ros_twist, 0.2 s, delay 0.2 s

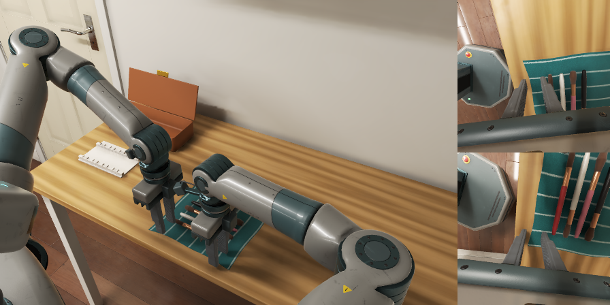R 469 123 26, 1 0 -100, 94 34 0, 33. L 417 282 38, 1 -1 -100, 94 34 0, 31. Base. Camera 140 -330 778, 49 61 -61, 78 -63 -1

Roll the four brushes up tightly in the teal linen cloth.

right_twist: {linear: {x: 0.002, y: 0.002, z: -0.018}, angular: {x: 0.00, y: 0.00, z: 0.00}}
right_gripper: {position: 0.033}
left_twist: {linear: {x: 0.002, y: -0.003, z: -0.027}, angular: {x: 0.00, y: 0.00, z: 0.00}}
left_gripper: {position: 0.031}
cmd_vel: {linear: {x: 0.000, y: 0.000}, angular: {z: 0.00}}
